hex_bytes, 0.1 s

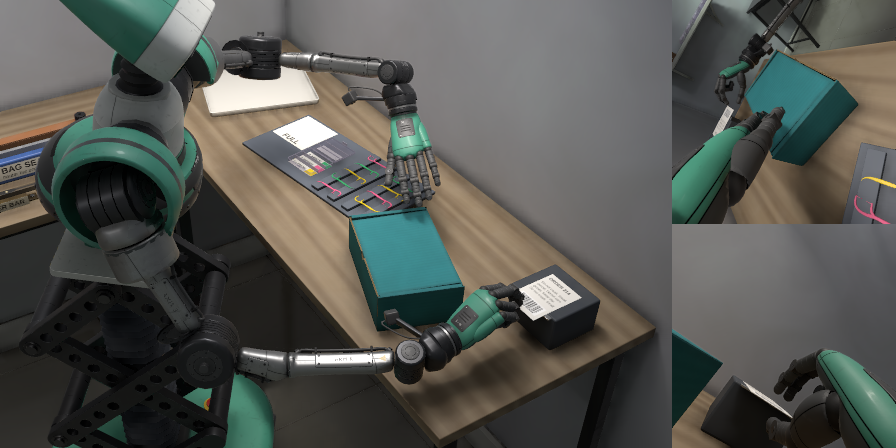R 306 1039 1116, 75 47 46, 41 -88 24, 26, tips 15 27 124, 24 67 125, 7 67 125, -10 40 66, -21 39 59. L 153 1010 1476, 19 98 3, -6 -2 100, 29, tips 56 -104 74, 27 -143 97, 4 -153 102, -17 -145 97, -40 -122 85. Base. Camera 1120, 0 61 80, 100 0 0

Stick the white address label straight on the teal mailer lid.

80382584E800800800BA5800800800800800800800800800800800800800800800800800800800800800B27800800800800800800800800800800800800800800800800800800
